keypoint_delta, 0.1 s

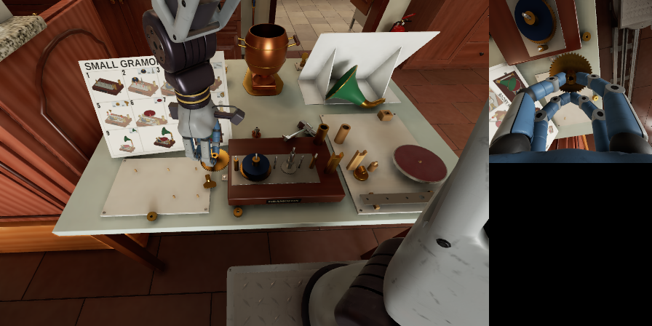R -90 376 314, 0 100 -1, -16 -1 -99, 9, tips 19 -12 145, 18 14 145, -18 3 146, -18 -6 145. Base. Head -3 53. Camera 554, 0 79 61, 100 0 0

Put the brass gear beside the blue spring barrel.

R550500519498500493502500511t500533478i500455465m500454458r500544461 B500500500
